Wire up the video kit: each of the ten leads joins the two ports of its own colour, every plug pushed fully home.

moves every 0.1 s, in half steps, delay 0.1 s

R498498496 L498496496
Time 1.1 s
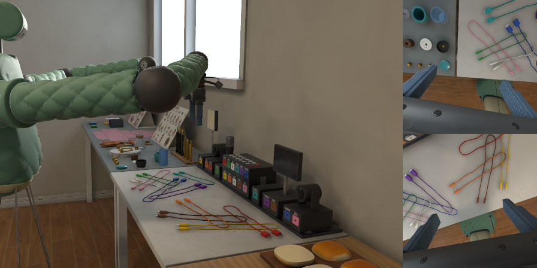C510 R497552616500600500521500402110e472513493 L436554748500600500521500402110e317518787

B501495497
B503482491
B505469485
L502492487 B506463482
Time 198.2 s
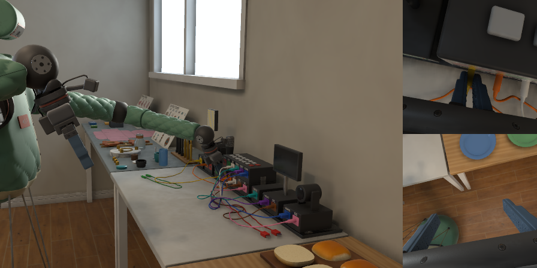C510 R439551462539591515536500407110e318539386 L528625697539591514536499407010e398558750

hold
L506498505
L500498503
L496498502
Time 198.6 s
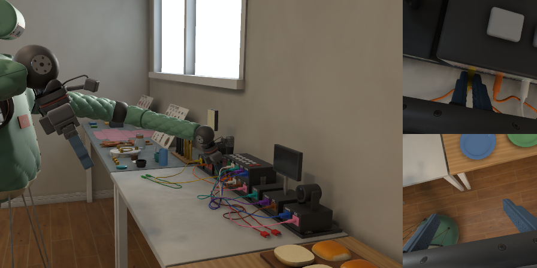C510 R439551462539591515536500407110e319539386 L528625697539591514536499407010e398558750

L494498501
hold
hold
L494498501500500500516
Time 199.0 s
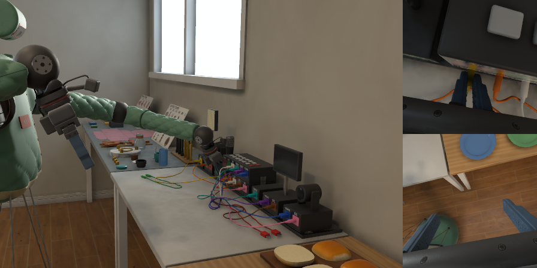C510 R439551462539591515536500407110e318539386 L528625697541590515536499407010e397558750

hold
hold
hold
L496488499e507492497
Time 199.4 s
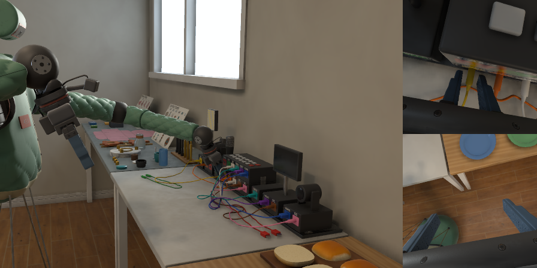C510 R439551462539591515536500407110e318539386 L528625697541590515536499407026e396558751

L491472499
L484448495
L473430493
L455422497500488500500
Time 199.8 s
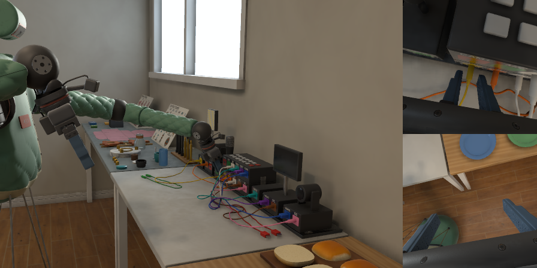C510 R439551462539591515536500407110e318539386 L525618696541590515536499407026e395555752

L431434510499470502500e473474520
L409454523499452502500e468480521
L395470533499436502500e462488522
L387484537499428502500e462498519
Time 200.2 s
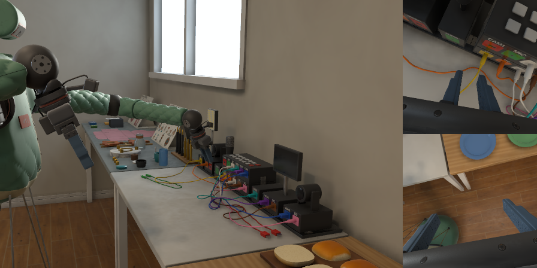C510 R439551462539591515536500407110e318539386 L510606698535590525558499419026e389550757

L387490540499428502500e460500518
L386496538500426503500e460500518
L386502538500426503500e457502518
L380508539500424503500e452504519
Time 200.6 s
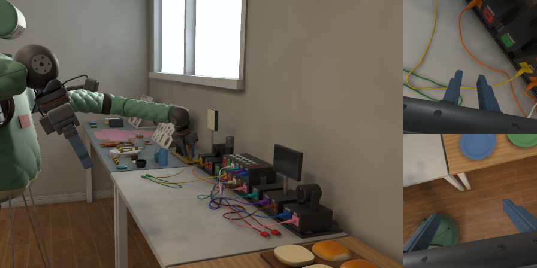C510 R439551462539591515536500407110e318539386 L487604706518591538591499459026e379549762

L384512537500426500500e451504516
L384518537500426500500
L386524538499428502500
L386528538499426502500
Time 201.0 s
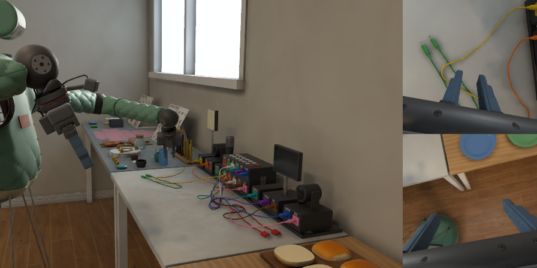C510 R439551462539591515536500407110e318539386 L463607714496591542599499511026e366549766

L390530536499428502500
L392536533499432502500
L403544528499438502500
L433546521499456502500e461494506
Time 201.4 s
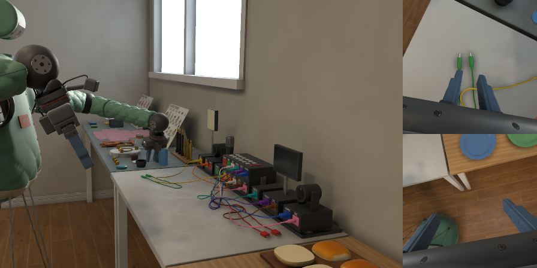C510 R439551462539591515536500407110e318539386 L440614721476591534582500558026e350549770

L465546511499478502500
L490532503500494500500
L498516499
hold
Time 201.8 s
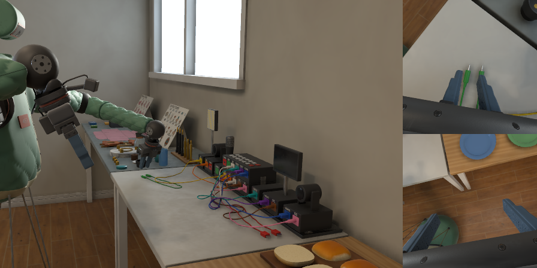C510 R439551462539591515536500407110e318539386 L434623723471591530572500569026e344548771

hold
hold
hold
hold
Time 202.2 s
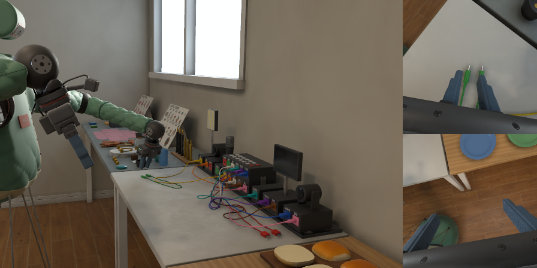C510 R439551462539591515536500407110e318539386 L434623723471591530572500569026e344549771

L501498498
hold
hold
hold
L497512500
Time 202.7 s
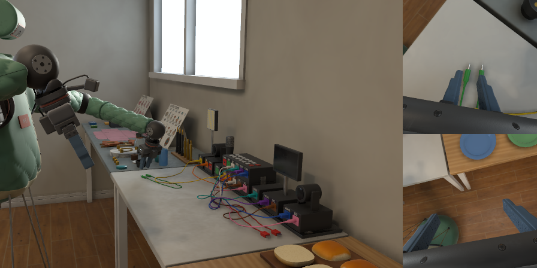C510 R439551462539591515536500407110e318539386 L434623723471591530572500569026e345549771

L497528498500502500500
L497540498
L497544498
L497538498
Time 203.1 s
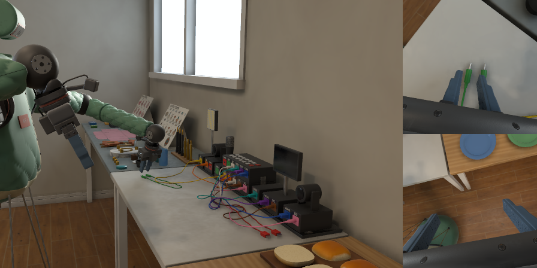C510 R439551462539591515536500407110e318539386 L434628723471591530573500569026e346551770

L497528500
L497514500
hold
hold
